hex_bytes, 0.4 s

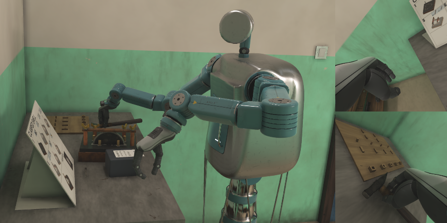R -288 653 2111, 0 100 0, -58 0 82, 10, tips 19 34 124, 23 60 126, 3 58 125. L -28 494 1157, 1 100 -1, 83 0 56, 26, tips 15 -26 124, 21 -67 125, 4 -68 125. Base. Camera 1535, 2 26 97, 100 -6 0

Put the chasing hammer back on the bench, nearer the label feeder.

7FB8037D2800800800FFF800800800800800800800800800800800800800800800BAB800800800800800800800800800800800800
